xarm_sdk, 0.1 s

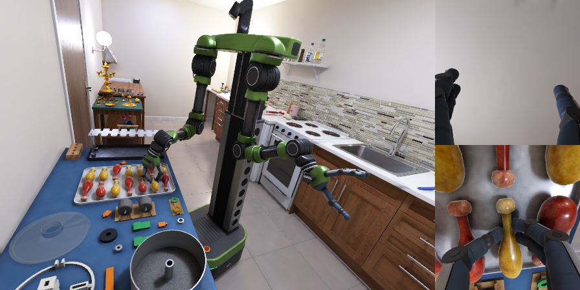R 474 -34 27, -6 13 -99, -96 26 10, 9, tips 0 -12 144, 12 12 146, -12 16 147. L 192 731 341, 22 97 8, 2 7 -100, 126, tips 0 75 145, 12 -74 147, -12 -74 147. Base. Camera 864 795 652, -65 -66 -39, -75 65 15
right.set_servo_cartesian([473.8, -34.4, 27.1, 174.4, 6.1, -106.0])
right.set_gripper_position(64)
right.move_thumb(0.0, -12.5, 143.8)
right.move_index(11.5, 11.7, 146.2)
right.move_middle(-11.5, 16.4, 146.8)
left.set_servo_cartesian([192.3, 731.4, 340.9, -85.6, 0.0, -12.6])
left.set_gripper_position(850)
left.move_thumb(0.0, 75.2, 145.4)
left.move_index(11.5, -74.1, 146.5)
left.move_middle(-11.5, -74.1, 146.5)
base.move(0.0, 0.0, 0.0)

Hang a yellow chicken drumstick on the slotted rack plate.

right.set_servo_cartesian([474.2, -34.5, 40.4, 174.5, 6.1, -106.0])
right.set_gripper_position(0)
right.move_thumb(0.0, 7.8, 133.2)
right.move_index(11.5, -6.2, 137.3)
right.move_middle(-11.5, -4.5, 137.8)
left.set_servo_cartesian([192.2, 731.4, 340.9, -85.5, 0.0, -12.6])
base.move(-0.1, -0.1, 0.0)
